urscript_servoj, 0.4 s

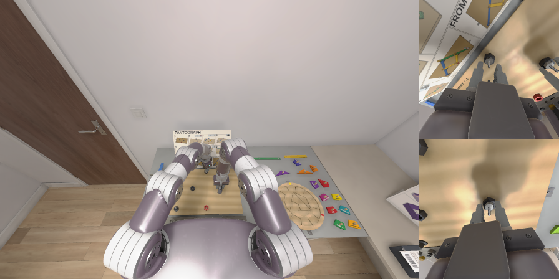R joints -17 70 20 83 2 7 14, 425 -80 32, 0 1 -100, 1 -100 -1, 28. L joints -19 84 11 45 0 39 -41, 553 17 61, 2 0 -100, -87 -50 -1, 28. Torso joints 870. Base. Camera 25 -1 953, 67 -1 -74, -2 -100 0
servoj([-0.2902, 1.2240, 0.3432, 1.4465, 0.0290, 0.1214, 0.2513]) # right
rq_move(180) # right
servoj([-0.3373, 1.4693, 0.1856, 0.7809, -0.0024, 0.6866, -0.7081]) # left
rq_move(180) # left
set_torso([0.870])
set_base([0.000, 0.000, 0.0000])

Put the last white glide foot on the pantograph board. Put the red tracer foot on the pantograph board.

servoj([-0.3669, 1.0260, 0.4025, 1.6468, 0.0440, 0.0595, 0.3130]) # right
servoj([-0.2902, 1.1067, 0.4365, 1.1912, -0.0019, 0.3951, -0.7554]) # left
set_base([0.000, 0.000, -0.0001])
